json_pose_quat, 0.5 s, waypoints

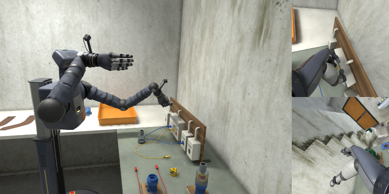R 479 -275 684, 94 33 1, 33 -94 2, 96, tips 15 -12 123, 21 106 124, 4 106 125, -13 107 122, -28 104 102. L 738 276 281, 73 -20 -66, 8 -92 37, 13, tips 18 -27 107, 17 -67 108, 6 -44 74, -10 -40 66, -21 -39 60. Base. Camera 613 -1160 748, -5 96 -27, 100 6 2
{"right": {"position": [0.479, -0.275, 0.684], "rotation": [0.115, -0.691, -0.124, -0.703], "gripper": 0.096, "thumb": [0.015, -0.012, 0.123], "index": [0.021, 0.106, 0.124], "middle": [0.004, 0.106, 0.125], "ring": [-0.013, 0.107, 0.122], "little": [-0.028, 0.104, 0.102]}, "left": {"position": [0.738, 0.276, 0.281], "rotation": [0.159, 0.903, 0.113, 0.383], "gripper": 0.013, "thumb": [0.018, -0.027, 0.107], "index": [0.017, -0.067, 0.108], "middle": [0.006, -0.044, 0.074], "ring": [-0.010, -0.040, 0.066], "little": [-0.021, -0.039, 0.060]}, "base": [0.000, 0.000, 0.000]}

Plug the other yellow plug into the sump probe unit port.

{"right": {"position": [0.479, -0.273, 0.685]}, "left": {"position": [0.738, 0.277, 0.280], "rotation": [0.160, 0.903, 0.113, 0.383], "thumb": [0.017, -0.027, 0.106], "middle": [0.007, -0.044, 0.074], "little": [-0.022, -0.039, 0.060]}, "base": [0.017, 0.002, 0.299]}
